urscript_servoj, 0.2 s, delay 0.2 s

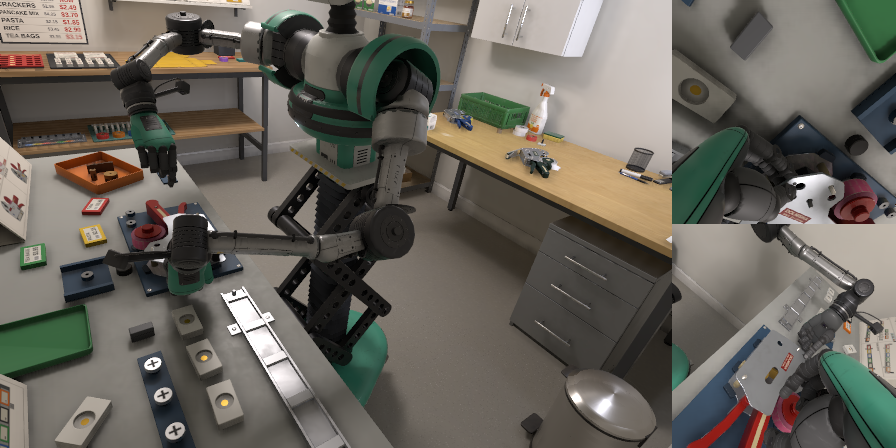R joints 97 50 -101 107 116 -53 -47, 422 -66 123, 0 1 -100, -5 100 1, 21, tips 15 22 124, 15 72 126, 6 43 74, -10 40 66, -22 39 60. L joints 30 32 -21 86 78 -94 102, 474 132 39, -16 -96 -23, -3 -23 97, 0, tips 15 -43 124, 24 -54 125, 7 -54 126, -10 -43 56, -22 -42 51. Torso joints 300. Base. Camera 632 815 537, -54 -67 -51, -81 58 10
servoj([1.6975, 0.8732, -1.7617, 1.8681, 2.0288, -0.9211, -0.8190]) # right
rq_move(200) # right
set_thumb([0.015, 0.022, 0.124]) # right
set_index([0.015, 0.072, 0.126]) # right
set_middle([0.006, 0.043, 0.074]) # right
set_ring([-0.010, 0.040, 0.066]) # right
set_little([-0.022, 0.039, 0.060]) # right
servoj([0.5312, 0.5652, -0.3709, 1.5006, 1.3591, -1.6489, 1.7851]) # left
rq_move(255) # left
set_thumb([0.015, -0.043, 0.124]) # left
set_index([0.024, -0.054, 0.125]) # left
set_middle([0.007, -0.054, 0.126]) # left
set_ring([-0.010, -0.043, 0.056]) # left
set_little([-0.022, -0.042, 0.051]) # left
set_torso([0.300])
set_base([0.000, 0.000, 0.0000])

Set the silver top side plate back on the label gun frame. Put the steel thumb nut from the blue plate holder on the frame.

servoj([1.6981, 0.8986, -1.7749, 1.8719, 1.9974, -0.8860, -0.7613]) # right
rq_move(201) # right
set_index([0.015, 0.070, 0.126]) # right
set_middle([0.006, 0.043, 0.073]) # right
set_little([-0.021, 0.039, 0.059]) # right
servoj([0.5337, 0.5660, -0.3751, 1.5043, 1.3515, -1.6500, 1.7911]) # left
set_thumb([0.020, -0.071, 0.110]) # left
set_index([0.021, -0.040, 0.119]) # left
set_middle([0.005, -0.040, 0.119]) # left
set_ring([-0.010, -0.044, 0.056]) # left
set_base([0.000, 0.000, -0.0001])
